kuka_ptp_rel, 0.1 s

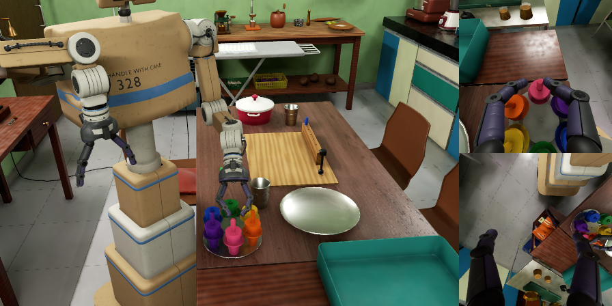R joints 116 43 -101 129 -84 19 85, 309 -270 360, 0 0 -100, 0 100 0, 126, tips 0 -74 146, 0 74 147. L joints 8 2 -23 92 -24 -45 100, 462 32 152, 60 -50 -63, -64 -77 0, 25, tips 0 21 146, 0 -21 146. Torso joints 615. Base. Camera 1178 -628 882, -65 59 -48, 68 74 -2

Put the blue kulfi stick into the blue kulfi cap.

L: PTP_REL {A1 -2.22, A2 1.28, A3 0.54, A4 3.39, A5 3.25, A6 -1.27, A7 0.26}
L: GRIP(26.4)
